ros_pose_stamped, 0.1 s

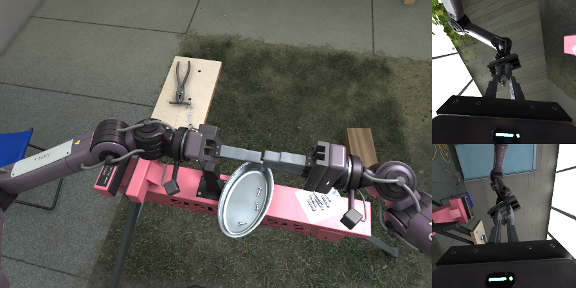R 450 -144 370, 0 100 0, 3 0 100, 12. L 450 -115 369, 0 -100 0, 40 -1 -92, 25. Camera 191 -131 878, 47 16 -87, 22 -97 -6
right_pose: {position: {x: 0.4500, y: -0.1437, z: 0.3696}, orientation: {x: -0.012, y: -0.708, z: -0.707, w: 0.010}}
right_gripper: {position: 0.0120}
left_pose: {position: {x: 0.4497, y: -0.1148, z: 0.3694}, orientation: {x: 0.145, y: 0.691, z: -0.694, w: 0.143}}
left_gripper: {position: 0.0253}

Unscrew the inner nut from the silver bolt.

right_pose: {position: {x: 0.4493, y: -0.1444, z: 0.3700}, orientation: {x: -0.183, y: -0.683, z: -0.683, w: 0.182}}
right_gripper: {position: 0.0005}
left_pose: {position: {x: 0.4499, y: -0.1143, z: 0.3696}, orientation: {x: 0.309, y: 0.636, z: -0.638, w: 0.306}}
